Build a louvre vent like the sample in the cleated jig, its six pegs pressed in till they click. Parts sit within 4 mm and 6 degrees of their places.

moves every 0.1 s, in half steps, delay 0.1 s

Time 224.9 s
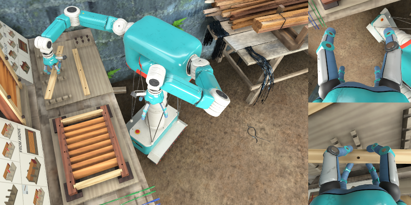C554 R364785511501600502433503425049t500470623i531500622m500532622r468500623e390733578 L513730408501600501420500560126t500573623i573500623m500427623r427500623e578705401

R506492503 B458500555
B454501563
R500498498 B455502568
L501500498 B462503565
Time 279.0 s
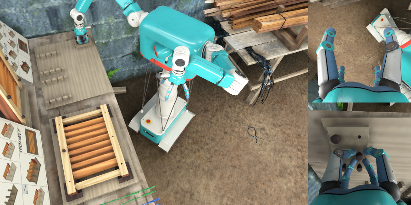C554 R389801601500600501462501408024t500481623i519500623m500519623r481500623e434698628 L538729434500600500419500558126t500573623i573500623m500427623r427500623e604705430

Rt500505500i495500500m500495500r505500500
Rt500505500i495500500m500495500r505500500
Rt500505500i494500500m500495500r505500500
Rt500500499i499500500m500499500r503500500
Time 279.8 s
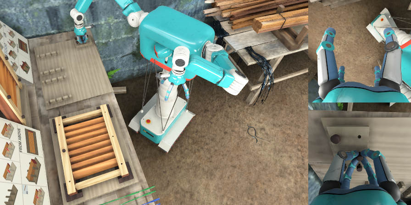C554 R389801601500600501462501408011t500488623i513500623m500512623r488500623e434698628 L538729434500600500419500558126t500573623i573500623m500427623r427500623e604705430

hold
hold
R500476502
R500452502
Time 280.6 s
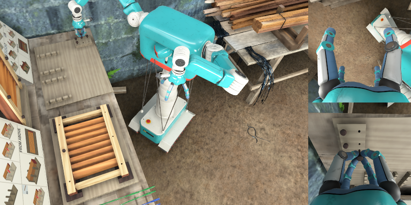C554 R388784600500600501460501408010t500488623i512500623m500512623r488500623e440692629 L538729434500600500419500558126t500573623i573500623m500427623r427500623e604705430

R470462426500536500500
R462486411500544500500
R464498415500544500500
R471498430498538500500
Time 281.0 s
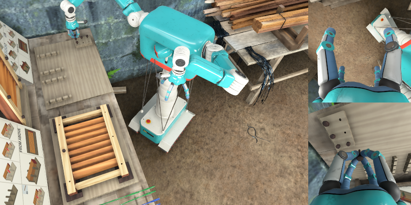C554 R381778584500600502437502422010t500488623i512500623m500512623r488500623e435696627 L538729434500600500419500558126t500573623i573500623m500427623r427500623e604705430

R480498452498526502500
R487498469500516502500t500508496i488500494m500488494r510500495
R494498485t500506497i490500495m500490495r508500496
hold
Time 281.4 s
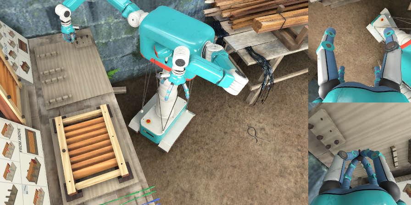C554 R377778574500600501424501435011t500488623i512500623m500512623r488500623e426707625 L538729434500600500419500558126t500573623i573500623m500427623r427500623e604705430

hold
Rt500507497
hold
B502500505
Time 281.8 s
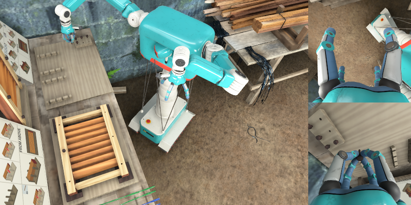C554 R377778574500600501424501435011t500488623i512500623m500512623r488500623e426708625 L538729434500600500419500558126t500573623i573500623m500427623r427500623e604705430

B506500514
R500498500500502500500 B509500527
R500498498 B513501538
R501496496500500500500 L502498498 B517502546
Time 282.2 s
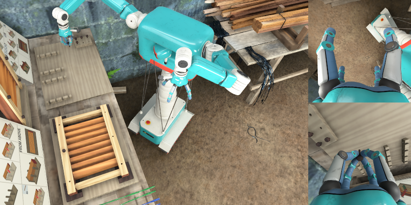C554 R374778564500600501427501432011t500488623i512500623m500512623r488500623e422708619 L542729432500600500416500554126t500573623i573500623m500427623r427500623e606705430

B520503553
L502500499 B523505560
B526506563
B529508561
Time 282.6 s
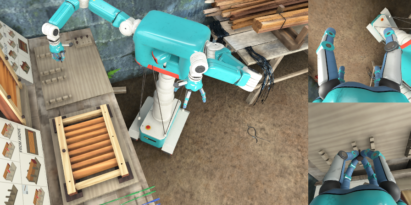C554 R369778523500600501442501419011t500488623i512500623m500512623r488500623e407708589 L559729426500600500407500538126t500573623i573500623m500427623r427500623e621705435

B530510559
B531512559
R502498501 B531514559
B531516560
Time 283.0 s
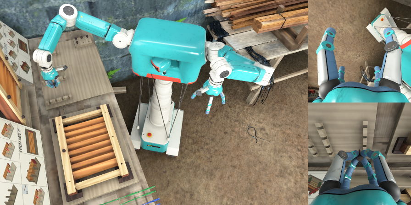C554 R373778471500600501462501408011t500488623i512500623m500512623r488500623e394708544 L580729420500600500401500515126t500573623i573500623m500427623r427500623e639705444

B531518560
B530520557
B528522551
B525524545
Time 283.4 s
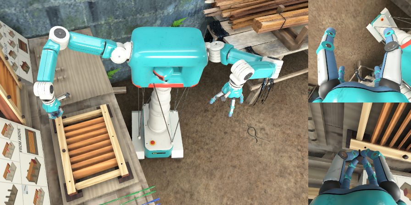C554 R389778420499600501484501401011t500488623i512500623m500512623r488500623e392708496 L602729418500600501400500492126t500573623i573500623m500427623r427500623e653705456

B522526538
B518527530
B515529522
R498496504t500507496i490499495r508499496 L498496501 B511531513
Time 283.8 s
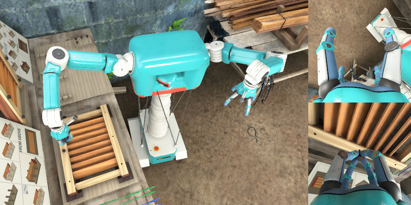C554 R407778386499600501501501400011t500488623i512500623m500512623r488500623e398708459 L617729420500600501403500475126t500573623i573500623m500427623r427500623e662705466

R499498503i490499495r508499496 B506532503
Ri490499495r508499496 B502533493
R497496506i490499495r508499496
R497496506i490499495r508499496
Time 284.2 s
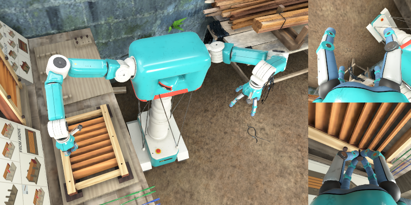C554 R413778376499600501505501400011t500488623i512500623m500512623r488500623e402708445 L622729419500600501404500471126t500573623i573500623m500427623r427500623e665705469

Ri490499495r508499496
Ri490499495r508499496
R502496499i490499495r508499496
Ri490499495r508499496
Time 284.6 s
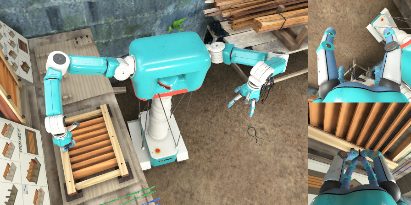C554 R409778380499600501503501400011t500488623i512500623m500512623r488500623e401708450 L620729417500600501404500473126t500573623i573500623m500427623r427500623e664705466

Ri490498495r508498496
Ri490498495r508498496
Ri490498495r508498496
Ri490498495r508498496
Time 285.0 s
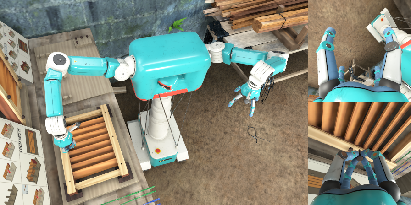C554 R410778379499600501504501400011t500488623i512500623m500512623r488500623e401708449 L620729418500600500404500473126t500573623i573500623m500427623r427500623e664705467

R501498493500502500500i490498495r508498496 B500500500
R504498475498510501500i490498495r508498496
R508502449497520499500i490498495r508498496
R512502422496530500500i490498495r509498496 L498496505
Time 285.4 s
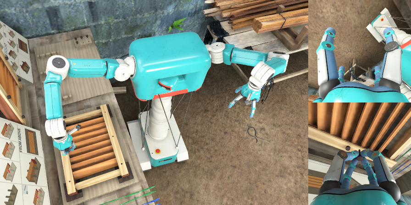C554 R411778375499600500499500400011t500488623i512500623m500512623r488500623e400711447 L620729417500600501404500473126t500573623i573500623m500427623r427500623e665705466

R515502404494536501500i490498495r509498496
R519506394492538502500t500508496i488498494m500488494r510498495
R521508397495538503500t500509496i487498493m500487493r512498494 L501500497
R517510415495532503500t500510495i486498492m500486492r512498493
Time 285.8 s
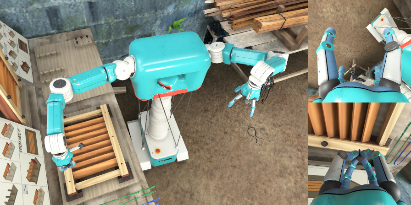C554 R414779354498600496473496404011t500488623i512500623m500512623r488500623e404731430 L620729418500600501404500473126t500573623i573500623m500427623r427500623e664705467

R512514439495524503500i487498492r512498493
R502518471i487498493r512498494
R500518491i487498493r512498494
R498512501i487498493r512498494
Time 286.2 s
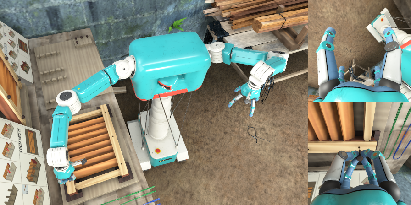C554 R417783343496600495460493409010t500488623i512500623m500512623r488500623e413738418 L620729418500600501404500473126t500573623i573500623m500427623r427500623e664705467

Ri487498493r512498493
Ri487498493r512498493
Ri487498493r512498493
Ri487498493r512498494
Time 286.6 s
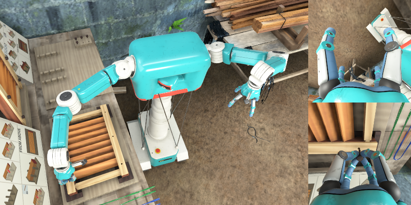C554 R417784343496600494460493409010t500488623i512500623m500512623r488500623e413739418 L620729418500600501404500473126t500573623i573500623m500427623r427500623e664705467

Ri487498493m500487493r512498494
Ri487498493r512498494
Ri487498493r512498494
Ri487498493r512498494
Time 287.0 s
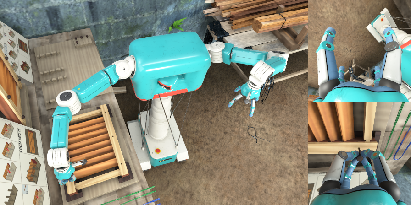C554 R417784343496600494460493409010t500488623i512500623m500512623r488500623e413739418 L620729418500600501404500473126t500573623i573500623m500427623r427500623e664705467

Ri487498493r512498493
R498496501503502498500i487498493r512498493
R495496498510502492500i487498493r512498493
R494498497511502491500i487498493r512498494
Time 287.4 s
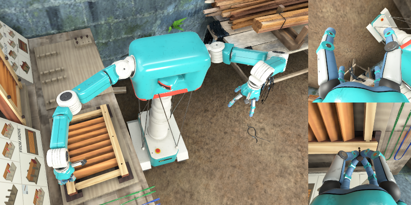C554 R416784343497600496459495409010t500488623i512500623m500512623r488500623e414739417 L620729418500600501404500473126t500573623i573500623m500427623r427500623e664705467

R497502499i487498493r512498494
R498502501502500499500i487498493r512498494
R499504503i487498494r512498494
R499504503i487498494r512498494
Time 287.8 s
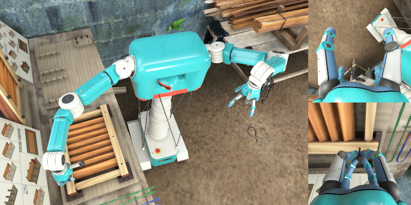C554 R415785343500600501458501409010t500488623i512500623m500512623r488500623e417739414 L620729418500600501404500473126t500573623i573500623m500427623r427500623e664705467

R500506500i487498493r512498494
R500506500i487498493r512498494
R501506502i487498493r512498494
R499506503i487498493r512498494
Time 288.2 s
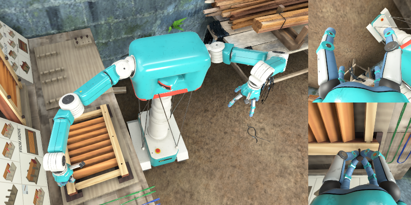C554 R416787343500600501459501409010t500488623i512500623m500512623r488500623e417740414 L620729418500600501404500473126t500573623i573500623m500427623r427500623e664705467

R499508503i487498493r512498494
R502508503i487498493r512498494
R502508503i487498493r512498494
R501506502i487498493r512498494
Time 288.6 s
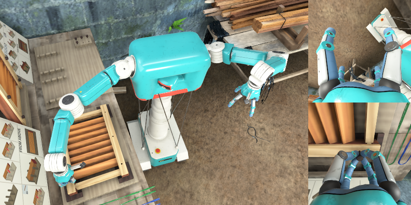C554 R416789343500600501459501409010t500488623i512500623m500512623r488500623e416741415 L620729418500600501404500473126t500573623i573500623m500427623r427500623e664705467

R499508503i487498493r512498493
R499508503i487498493r512498493
Ri487498493r512498494
Ri487498493r512498494
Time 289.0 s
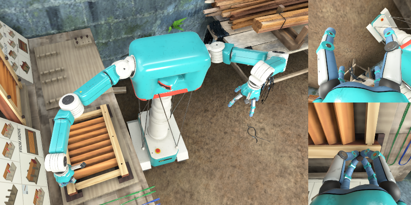C554 R416790343500600500459500409010t500488623i512500623m500512623r488500622e416741415 L620729418500600501404500473126t500573623i573500623m500427623r427500623e664705467

Ri487498493r512498494
Ri487498493r512498494
Rt500506497i492498496m500492496r507498496
Rt500501499i499500499m500499499r501500499
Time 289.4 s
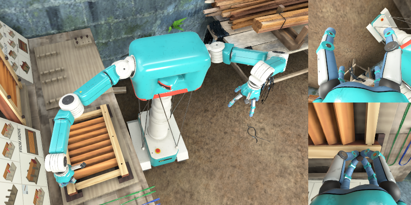C554 R416790343500600500459500409010t500488623i512500623m500512623r488500623e416742415 L620729418500600501404500473126t500573623i573500623m500427623r427500623e664705467

Rt500499500i501500500m500501500r499500500
Rt500497500i502500500m500502500r498500500
Rt500496500i503500500m500503500r497500500
Ri503500500m500503500r497500500
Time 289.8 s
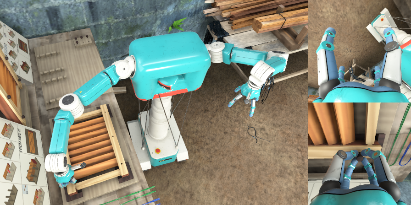C554 R416791343500600501459501409015t500486623i514500623m500514623r486500623e416742415 L620729418500600501404500473126t500573623i573500623m500427623r427500623e664705467

hold
Rt500499500
R501492502r499500500
R501480502
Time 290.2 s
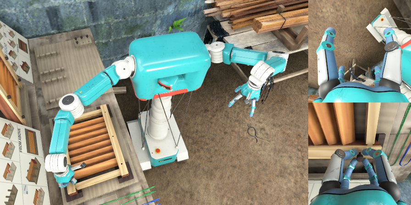C554 R416791343500600501459501409020t500483623i517500623m500517623r484500623e416742415 L620729418500600501404500473126t500573623i573500623m500427623r427500623e664705467

R498470501
R498472501502500499500
R498480501
R500490500
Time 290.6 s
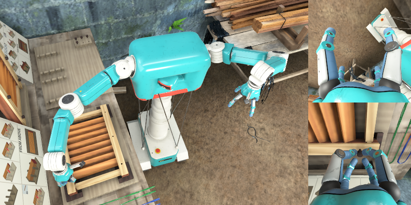C554 R416786343501600501458501409020t500483623i517500623m500517623r483500623e416740415 L620729418500600501404500473126t500573623i573500623m500427623r427500623e664705467

hold
hold
R500494500t500505500i494500500m500495500r504500501
hold
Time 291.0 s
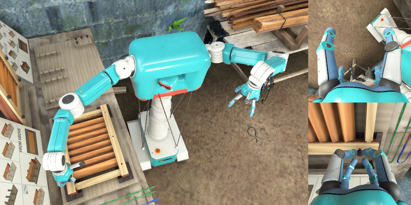C554 R416785343500600502459502409020t500483623i517500623m500517623r483500623e417739414 L620729418500600501404500473126t500573623i573500623m500427623r427500623e664705467

R499494503t500505500i494500500m500494500r505500500
Rt500501500i497500499m500498499r503500499
Rt500505497i492500496m500493496r508500496
R500500500t500503500i498500500m500497500r503500500
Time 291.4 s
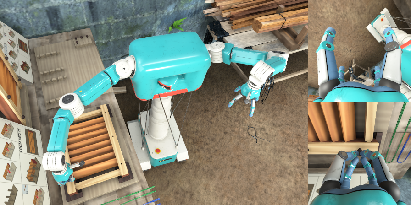C554 R416785343500600501459502409010t500488623i511500623m500511623r488500623e417739414 L620729418500600501404500473126t500573623i573500623m500427623r427500623e664705467

R500504500t500503499i496500498m500496499r504500498
R501508502t500504498i492500496m500493497r507500497
R499514503t500499500i501500500m500501500r499500500
R499516503t500502499i497500499m500497499r503500499
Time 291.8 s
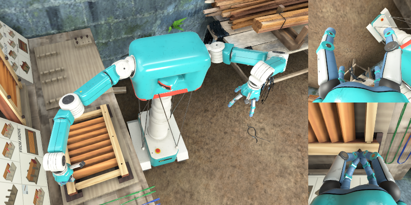C554 R416786343500600502459502409003t500492622i507500622m500508622r492500621e417740414 L620729418500600501404500473126t500573623i573500623m500427623r427500623e664705467

R498520501m500497499
R498522501t500504499i495500498m500495498r505500498
R498526501t500502499i497500499m500497499r502500499
R498530501r502500499
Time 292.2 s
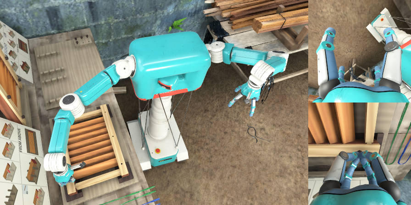C554 R416789343501600501459501409002t500492622i507500622m500508622r493500621e417741414 L620729418500600500404500473126t500573623i573500623m500427623r427500623e664705467

R498524501t500499501i503500502m500502502r498500502
Ri502500501m500502501r498500501
R499502503t500503499i497500499m500497499r503500499
R498488501t500507496i491500495m500491495r508500495
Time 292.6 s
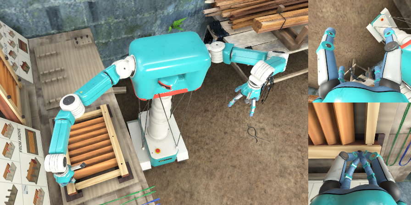C554 R416790343501600501459501409003t500491623i507500622m500508622r493500622e417742414 L620729418500600500404500473126t500573623i573500623m500427623r427500623e664705467

R498486501r509500495e498486501
Rt500499501i502500502m500502502r498500502
Rt500498501i503500502m500502502
R500496500
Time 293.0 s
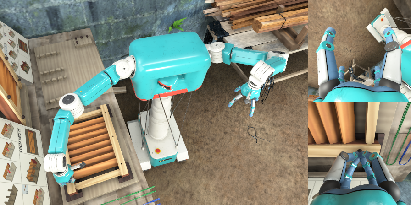C554 R416789343500600501459502409004t500491623i508500623m500509623r492500622e417740414 L620729418500600501404500473126t500573623i573500623m500427623r427500623e664705467

Ri501500500
hold
Rt500499500i502500500m500501500r499500500
R499484503t500490500i510500500m500510500r490500500
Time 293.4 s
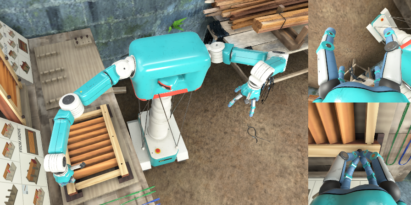C554 R416789343500600502459502409006t500491623i509500623m500510624r491500624e417740414 L620729418500600501404500473126t500573623i573500623m500427623r427500623e664705467

R500464504i510500500
R496458530499490498500
R489466563497476499500
R483480592498468501500r498500500
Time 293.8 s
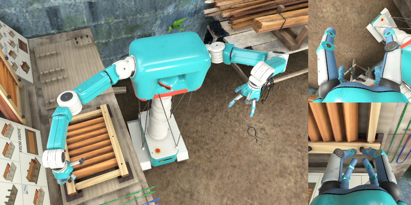C554 R415783347501600501463501407024t500481623i518500623m500518624r482500623e414738417 L620729418500600501404500473126t500573623i573500623m500427623r427500623e664705467

R482488604500464500500
R485494605500462500500
R485498605500462500500
R489498595501466497500
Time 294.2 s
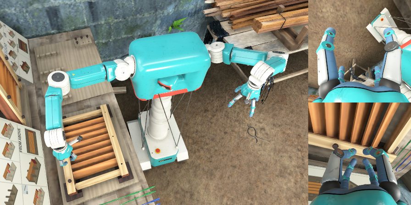C554 R412781368500600500490500401025t500481623i519500623m500519624r481500623e400727437 L620729418500600501404500473126t500573623i573500623m500427623r427500623e664705466

R490496581501470497500
R492496559502478499500e523416537
R492498539500486500500
R496498521
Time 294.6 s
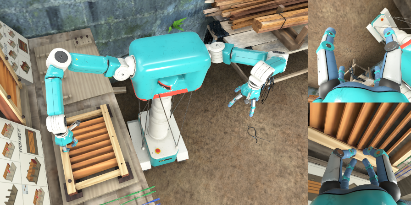C554 R410781384500600501509501400025t500481623i519500623m500519624r481500623e403703451 L620729418500600501404500473126t500573623i573500623m500427623r427500623e664705466

hold
hold
hold
hold
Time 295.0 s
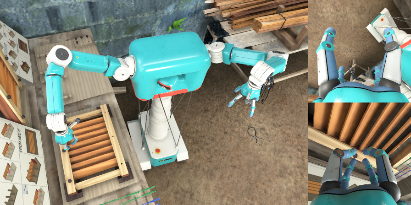C554 R409781386501600501510501401025t500481623i519500623m500519624r481500623e404700452 L620729418500600501404500473126t500573623i573500623m500427623r427500623e664705466

hold
B500500499
B499500495
B499500486
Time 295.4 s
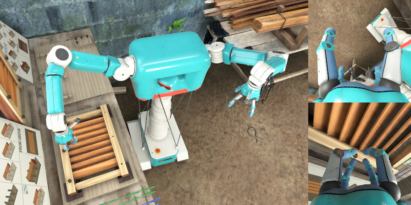C554 R409781386501600501510501401025t500481623i519500623m500519624r481500623e404700452 L620729418500600501404500473126t500573623i573500623m500427623r427500623e664705466

B498500475
R498498504 B497499466
R498498504 L497496502 B496498458
R498498501 B495497450
